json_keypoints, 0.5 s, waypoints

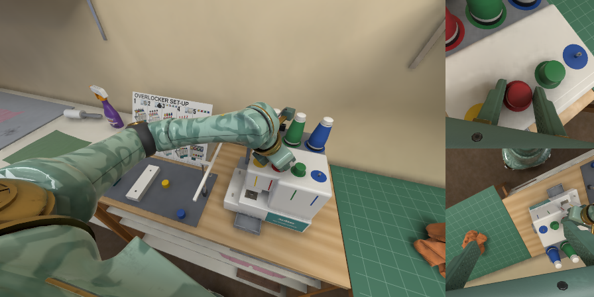R 323 -129 644, 0 0 -100, 0 100 0, 110. L 492 54 274, 48 -31 -82, -55 -84 0, 36. Base. Head 30 45. Camera 127 40 646, 62 35 -70, 50 -87 0
{"right": {"points": [323.0, -129.1, 764.0, 323.5, -194.1, 644.0, 323.3, -64.1, 643.9]}, "left": {"points": [433.9, 91.2, 372.7, 476.3, 30.3, 274.3, 506.8, 77.0, 274.3]}, "base": [0.0, 0.0, 0.000], "head": [0.519, 0.779]}

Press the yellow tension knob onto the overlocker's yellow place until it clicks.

{"right": {"points": [322.7, -128.9, 763.8, 323.3, -194.0, 643.8, 323.1, -64.0, 643.8]}, "left": {"points": [427.2, 96.4, 393.7, 469.8, 34.0, 295.1, 502.5, 89.1, 295.2]}, "base": [0.1, 0.0, 0.000]}
